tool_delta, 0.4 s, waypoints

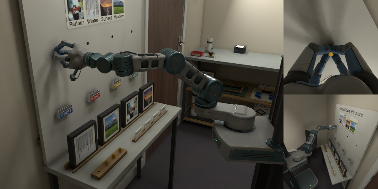R -366 282 1142, -89 -3 46, 2 -100 -1, 8, tips 0 -11 156, 12 0 156, 0 16 156, -15 0 156. Camera 809, 0 38 92, 100 -1 0

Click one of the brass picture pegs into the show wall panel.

R495500502501498500492t500528480i461500467m500459468r540500468
